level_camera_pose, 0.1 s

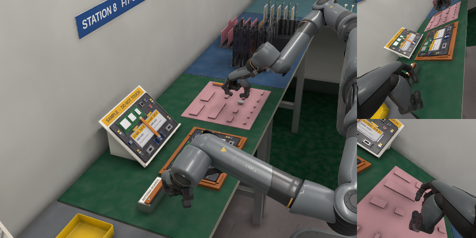R 188 812 1443, -1 100 1, -82 -1 57, 14, tips 17 25 108, 26 67 109, 6 44 74, -13 40 67. L -30 794 852, 0 100 1, 42 0 -91, 9, tips 17 -28 107, 26 -64 109, 6 -44 74, -13 -40 66. Base. Camera 869, -3 53 85, 100 5 0
R547703611499600501418499557014t500500500i500500500m500500500r500500500 L492698463500600501542500409009t500500500i500500500m500500500r500500500 B500500500

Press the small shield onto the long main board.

R552705618500600501417499556014t499501500 L492698463500600501542500409010
